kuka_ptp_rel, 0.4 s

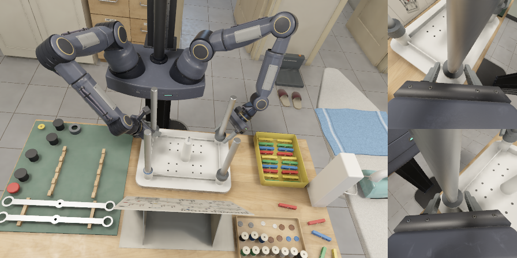R joints 10 63 24 100 -6 49 -118, 346 8 79, -50 50 -70, 71 71 0, 60. L joints 69 38 22 117 29 33 -141, 352 311 78, 35 -61 -71, -87 -49 0, 60. Torso joints 581. Base. Camera 1086 65 1061, -61 10 -79, 0 99 13

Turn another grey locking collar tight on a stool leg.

R: PTP_REL {A1 0.28, A2 0.09, A3 0.55, A4 -0.15, A5 -0.85, A6 0.40, A7 0.27}
R: GRIP(45.5)
L: PTP_REL {A1 0.37, A2 -0.04, A3 0.24, A4 0.38, A5 0.81, A6 -0.46, A7 -0.48}
L: GRIP(46.9)
